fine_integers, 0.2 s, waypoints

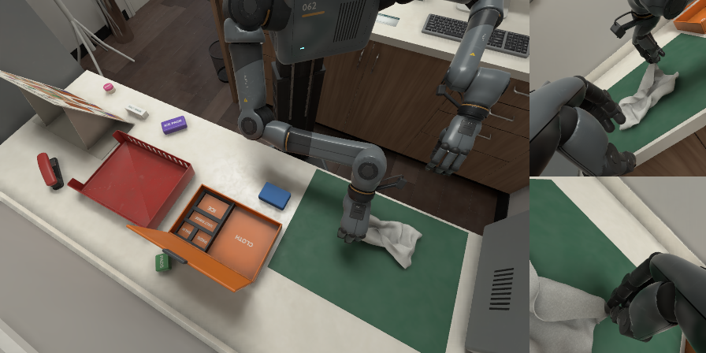R 611 -50 68, 1 1 -100, 88 -47 0, 0, tips 17 49 119, 25 59 125, 6 53 123, -13 51 121. L 489 223 148, 19 -17 -97, -75 61 -26, 36, tips 17 -21 123, 26 -73 125, 6 -73 125, -15 -73 121. Base. Camera 747 -298 800, -45 5 -89, 22 97 -5
61112,-4977,6844,-26912,-16131,-191,0,1650,4907,11903,2455,5889,12535,560,5294,12255,-1288,5059,12097,48915,22295,14829,-12864,27260,-3580,3618,1669,-2050,12331,2593,-7325,12465,560,-7310,12489,-1494,-7336,12134,0,0,0

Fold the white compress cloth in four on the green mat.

61115,-4948,6813,-26913,-16132,-178,0,2148,7075,10671,2255,3387,11434,560,4634,11927,-1297,4998,12096,48921,22298,14825,-12865,27260,-3578,3600,1677,-2074,12332,2559,-7268,12461,560,-7315,12486,-1467,-7342,12130,0,1,-3
